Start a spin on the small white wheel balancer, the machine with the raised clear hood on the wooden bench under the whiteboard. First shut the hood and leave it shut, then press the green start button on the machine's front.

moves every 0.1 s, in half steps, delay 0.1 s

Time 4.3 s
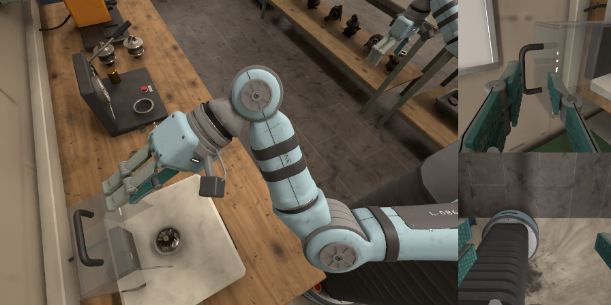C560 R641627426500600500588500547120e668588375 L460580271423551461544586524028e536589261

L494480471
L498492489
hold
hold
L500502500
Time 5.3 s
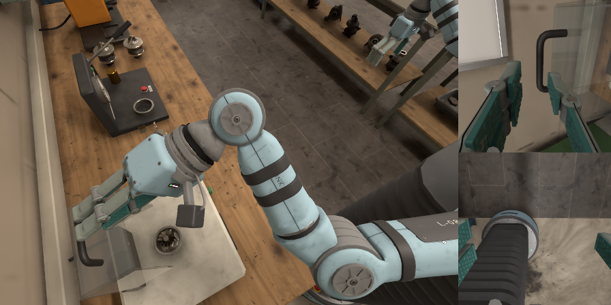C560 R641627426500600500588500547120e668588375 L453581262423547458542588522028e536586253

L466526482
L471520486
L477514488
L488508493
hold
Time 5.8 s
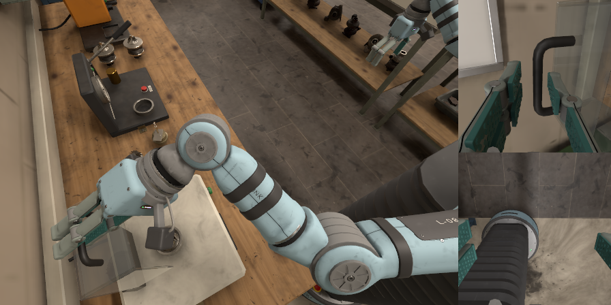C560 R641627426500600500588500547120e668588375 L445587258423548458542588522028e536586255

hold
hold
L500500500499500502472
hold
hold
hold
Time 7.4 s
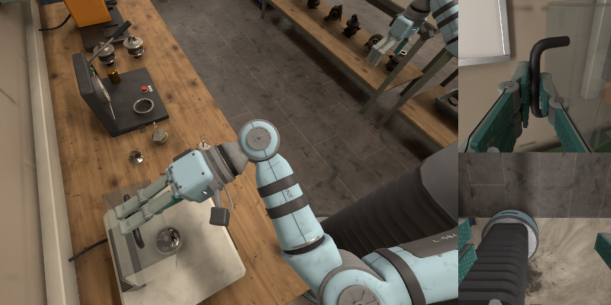C560 R641627426500600500588500547120e668588375 L462593267415528455525596513009e540591243

L571556539496500509500
R504500501 L566566535497500508500
L559574532498500506500
L551582529498500503500
L545590524498500503500
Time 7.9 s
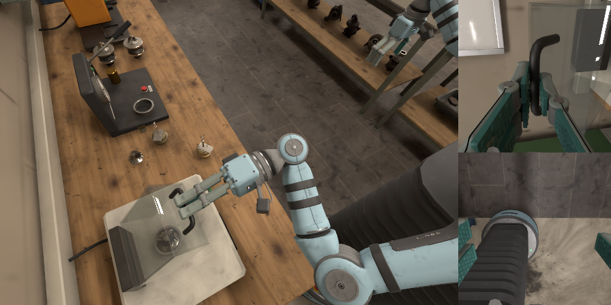C560 R641627426500600500588500547120e668588375 L480609277413516453515599508009e550612248

L534594518
L526600515500500500500
L516596509
L508590506502502497500
L502576501
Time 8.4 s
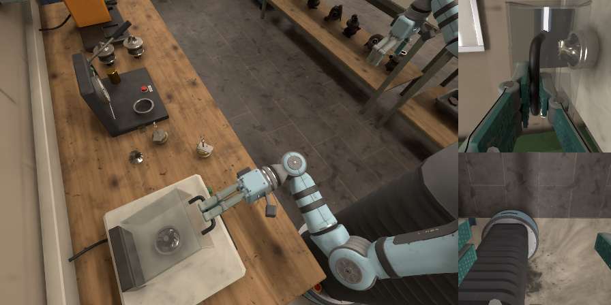C560 R642627426500600500588500547120e668588375 L488634281413513453512599506009e565629255

L498558499502500494500
L496542499
L496532499502500494500
L496524499504500495500
L498520499
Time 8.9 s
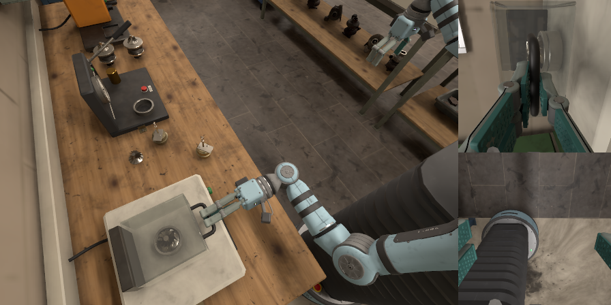C560 R641627426500600500588500547120e668588375 L487646280413516454514599507009e570632257

L498512499
hold
hold
L500500500501500498513
hold
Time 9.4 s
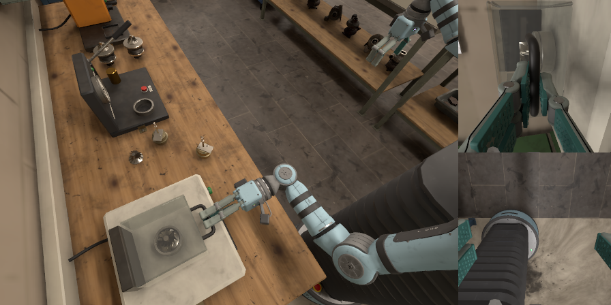C560 R641627426500600500588500547120e668588375 L487648280413517454515599508009e570632257

hold
hold
L503498502
L517494508
L532492517
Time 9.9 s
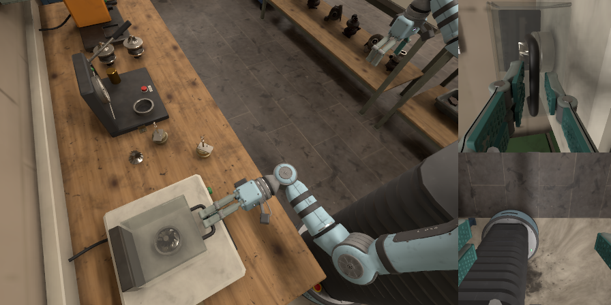C560 R641627426500600500588500547120e668588375 L487648281413517454515598508022e570632257

L544490525
L549494535501500498500
L540514550503500492500
L525536564505500486500
L512550567508500483500
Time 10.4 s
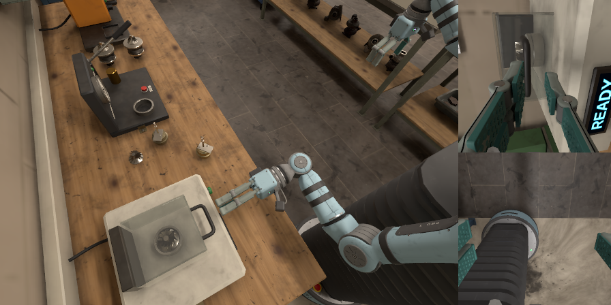C560 R641626426500600500588500547120e668588375 L498649290414522454519598510022e577636263

L506556565509500484500
L500554560508500486500
L497554553508502486500
L495554549508502486500
L493554545508502489500
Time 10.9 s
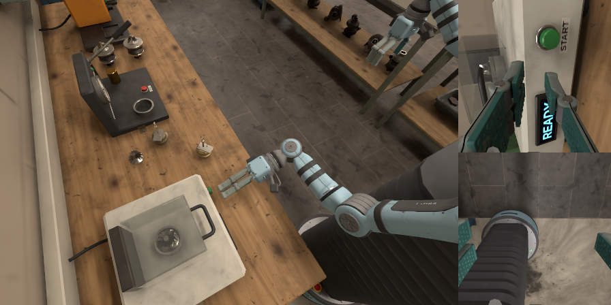C560 R641627426500600500588500547120e668588375 L498663306418535455531594516022e579634281

L485548536507502490500
L479538524506502492500
L474524508505502494500
L473508492
L477502488
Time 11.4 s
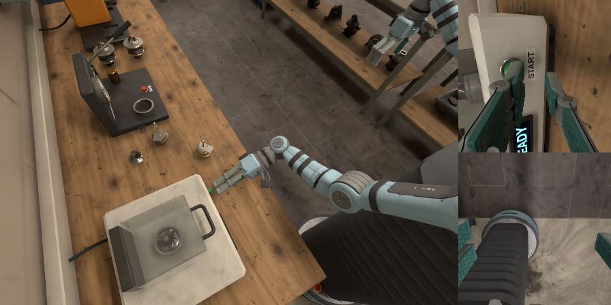C560 R641627426500600500588500547120e668588375 L493673312420541456536591520022e575627293

L483500490501502498500
L491498496
hold
L509500504
L522496511
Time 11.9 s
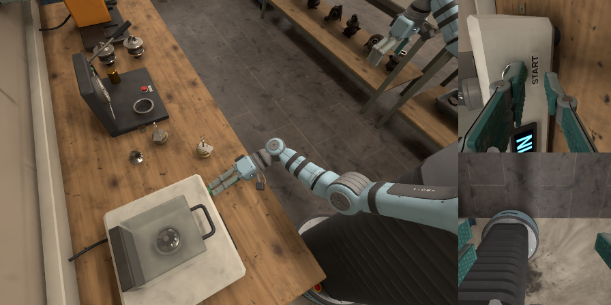C560 R641627426500600500588500547120e668588375 L491673311420542457537591520022e572627292

L532484517
L538472519
L535468516
L524474511
L512484504
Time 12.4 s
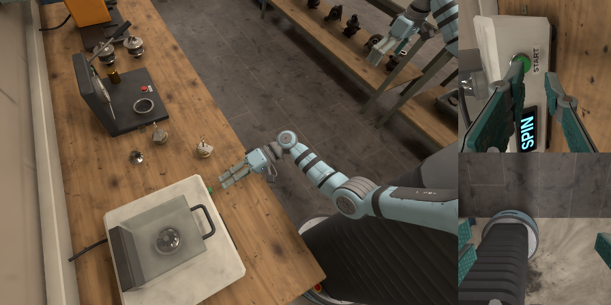C560 R641627426500600500588500547120e668588375 L499667315420543458538590520022e578630291

hold
L500500500
hold
hold
L508488503500500500540
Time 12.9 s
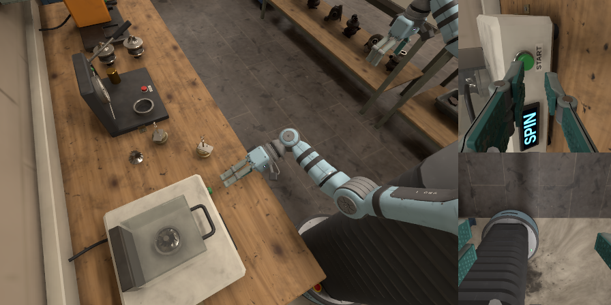C560 R641627426500600500588500547120e668588375 L500666316420542457537591520022e579631291

L514474508500500500540
L522460511500500500540
L528450513500500500540
L532446514499498502540
L531446516499498502540
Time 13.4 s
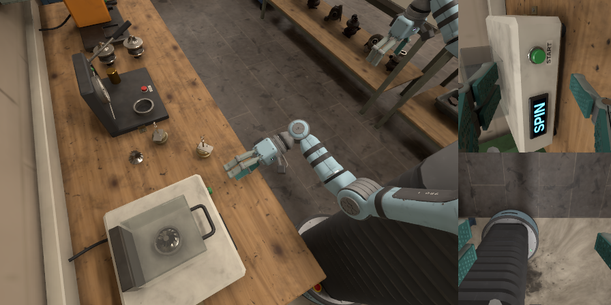C560 R641627426500600500588500547120e668588375 L505657319420543458538590520084e582632291

L523454512499498502528
L517468508
L508484503
hold
hold
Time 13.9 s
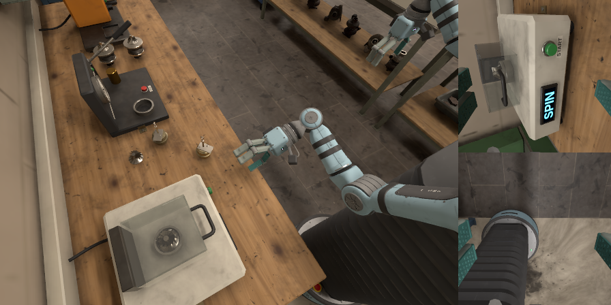C560 R641627426500600500588500547120e668588375 L510648321420542458537591520120e585632293

hold
hold
hold
hold
hold
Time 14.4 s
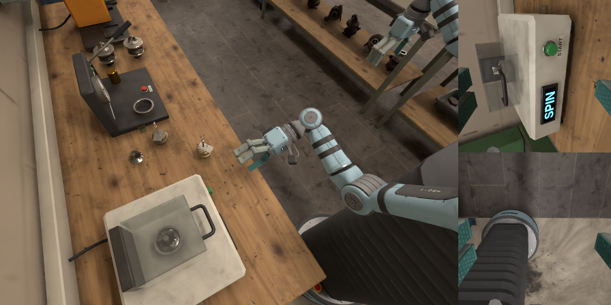C560 R641627426500600500588500547120e668588375 L510648321420542457537591520120e585632294

hold
hold
hold
hold
hold
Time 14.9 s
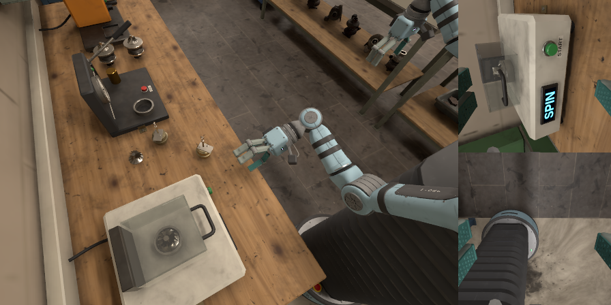C560 R641627426500600500588500547120e668588375 L510648321420542457537591520120e585632294

hold
hold
hold
hold
hold
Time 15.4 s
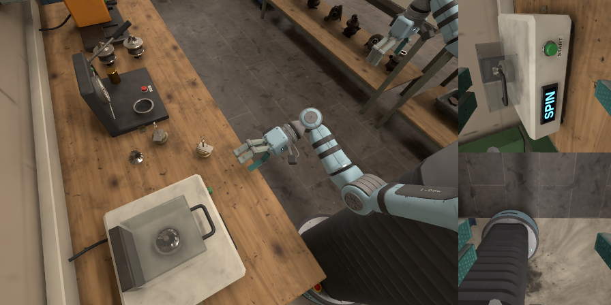C560 R641627426500600500588500547120e668588375 L510648321420542457537591520120e585632294

hold
hold
hold
hold
hold
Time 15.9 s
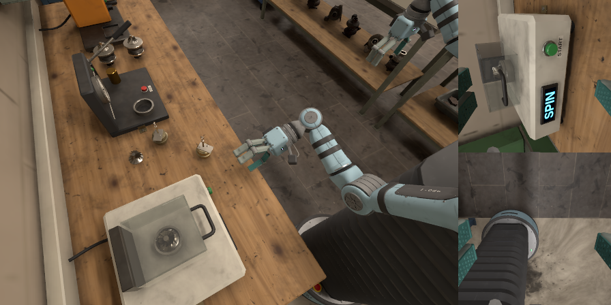C560 R641627426500600500588500547120e668588375 L510648321420542457537591520120e585632294

done
